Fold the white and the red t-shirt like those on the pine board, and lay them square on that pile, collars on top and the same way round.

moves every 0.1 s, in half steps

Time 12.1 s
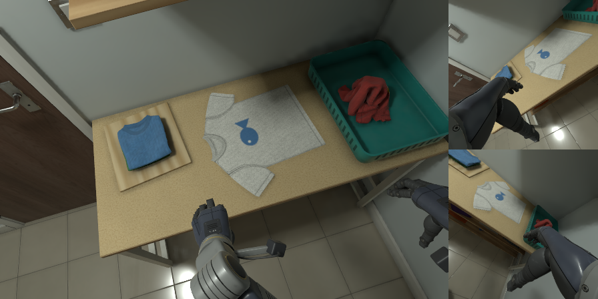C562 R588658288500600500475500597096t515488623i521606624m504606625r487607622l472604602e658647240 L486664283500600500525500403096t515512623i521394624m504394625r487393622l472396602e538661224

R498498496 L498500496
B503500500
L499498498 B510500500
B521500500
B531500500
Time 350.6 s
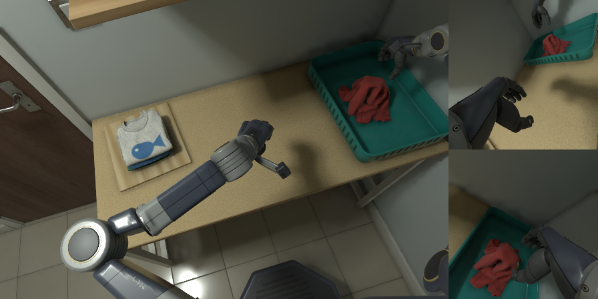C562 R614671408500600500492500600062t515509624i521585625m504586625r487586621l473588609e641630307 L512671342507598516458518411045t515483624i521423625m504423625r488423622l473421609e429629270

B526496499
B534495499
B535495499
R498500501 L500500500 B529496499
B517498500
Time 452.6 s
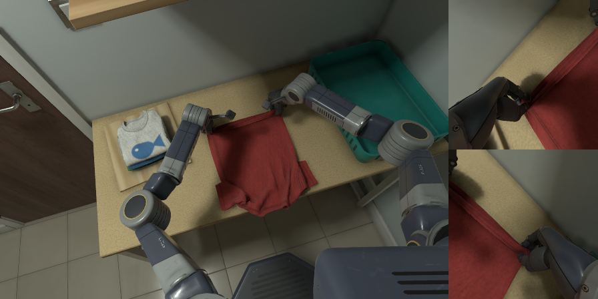C562 R531717401506599487459514590000t516545622i521559626m504556625r488553621l473555609e599657331 L468717384501599486508486401000t516453622i522441626m504443625r488447621l473445609e441657292

R501498502506500503500t499487502i500503499m500505500r500508500l500505499 L498498501507500501500t499514502i499498499m500496500r500492500l499492500
R499498503506500503500t499484502i500506500m500508501r500509500l500506500 L498498501t499517503i500494500m500493501r500491500l500493500
R498498501r500506500l500507500 L501498502504500500500t499511501l500494500
R500498500504500503500t500493500i500506500m500506500r500507500l500509500 L501496502507500501500t500508500i500494500m500494500r500494500l500493500
R499498503506500503500t500497500m500503500l500507500 L498496501507500501500t500503500l500495500
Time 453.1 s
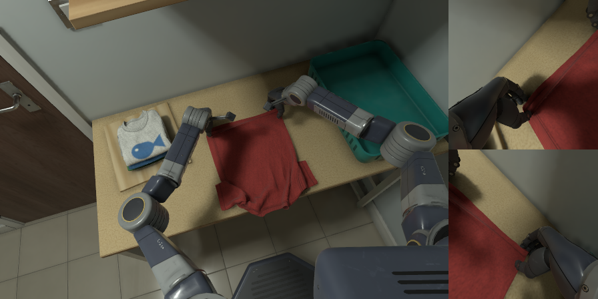C562 R531717402503600493458508591023t515528624i521565625m504566625r488566621l473566609e600658331 L468717386501600492508492401022t515472624i521435625m504435625r488435621l472433609e440658290

R499496503506500503500t500496500i500505500m500505500r500505500l500507500 L499498503507500501500t500504500i500495500m500495500r500495500l500494500
R499496503505500502500m500503500e499494503 L500498504505500502500
R498494508508500502500t500496500i500504500m500504500r500504500l500504500 L498494508507500501500t500504500i500496500m500496500r500496500l500496500e501496502
R495490512510500506500i500502500 L495490512512500500500e497496499
R495482516513500507500t500498500i500502500m500502500l500502500 L494482515514500501500t500503500i500498500m500498500r500497500l500498500
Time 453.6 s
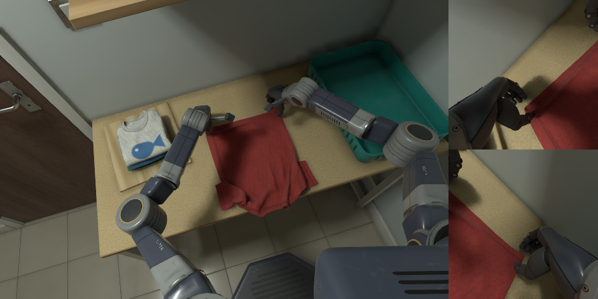C562 R530715405500600500458499591032t515523624i521570625m504571625r487571621l473573609e602658330 L467715389500600501508501400032t515477624i521429625m504429625r488429621l472427609e438658289

R495474521515500506500r500501500 L494474519516500500500
R498470517513500507500t500498500i500502500m500502500r500502500l500502500 L496468518514500501500t500502500i500498500m500498500r500498500l500498500
R499468507509500504500 L498468508510500501500
R500466500505500502500t500498500i500502500r500502500l500502500 L500468500507500501500t501502500i500498500m500498500r500499500l500498500
R500466496 L500466496
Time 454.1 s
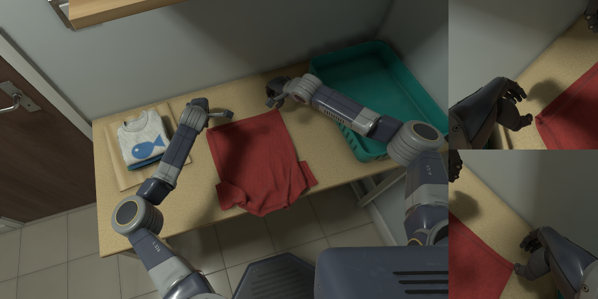C562 R529707409496599509458490590037t515521624i521573625m504573625r487574622l473575609e604657330 L466707392499599511508511401037t515479624i521427625m504427625r488427621l472425609e437657288

R502468495t500498500i500501500m500501500r500501500l500502500 L501468493i500499500m500499500r500499500
R502470492i500501500l500501500 L502470492t500501500l500499500
R503476489l500501500 L503474489i500499500m500499500r500499500e494484501
R501480490 L503480489
R502488492 L502488492
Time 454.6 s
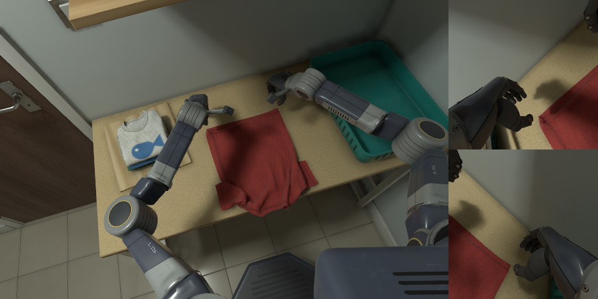C562 R530700407496599509458490590039t515520624i521574625m504574625r487574622l472576609e606654330 L467700391499599511508511401039t515480624i521426625m504426626r487426621l472424609e434653287

R502494495
hold
hold
R509494491500496500500e509492500 L498494488500504500500
R517488482500492500500i500501500m500501500r500501500l500501500 L493488474500508500500t500501500r500499500l500499500
R529482473500488500500 L486482462498514501500
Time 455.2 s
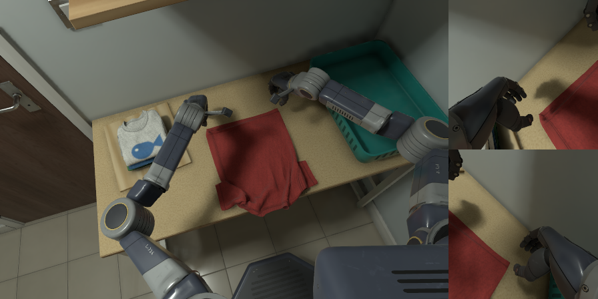C562 R532699405496600509456490589039t515520624i521574625m504574625r487574622l472577609e609653330 L466699388499599511505511401039t515480624i521426625m504426626r487425621l472424609e432653285

R537478464500482500500t500499500 L482478451497518499500i500499500m500499500l500499500
R545474457499478498500r500501500 L479474441497520499500t500501500
R548474454497476499500i500501500m500501500l500501500 L478474435498524501500t500501500i500499500m500499500r500499500l500499500e461496449
R547476452497476499500 L483476434498526501500e464496447
R544480451497476499500t500499500r500501500l500501500 L485480435497526499500t500501500i500499500m500499500r500499500l500499500e470500448
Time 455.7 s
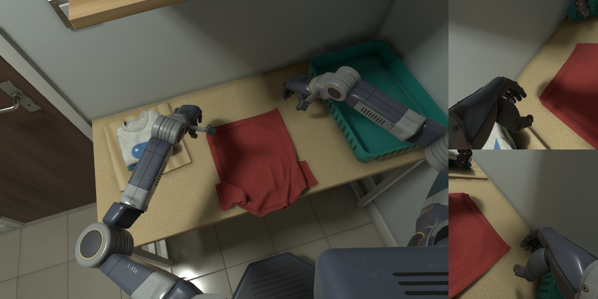C562 R544693394495600507439491578042t515519624i521575625m504575625r487576622l472578609e625654322 L460693372501600509484509402042t515481624i521425625m504425626r487424621l473422609e421652271

R537484450497474499500 L489484438497524499500e476500456
R531488449497474499500 L495488441497524499500
R525492450496474497500 L503492443497526499500
R520496448498474496500e524502478 L509496445496526502500
R517500448499474498500e523500479 L510500447496526502500
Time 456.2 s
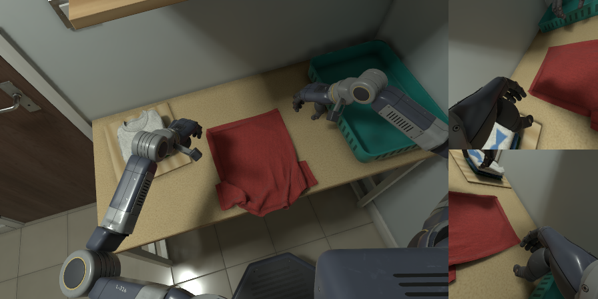C562 R552690380495600504421493561042t514518624i521576625m504575625r487576622l472578609e635655314 L460690356502600507461507408043t515482624i521424625m504424626r487424621l473422609e416654259

R517500448499474498500 L512502446496526502500
R517500448498474496500 L512500446498526501500
R516502450498474496500 L510502447496528502500
R515504448498474496500 L511504449496528502500e495504478
R515504448499474498500 L513504449498526501500e496500480
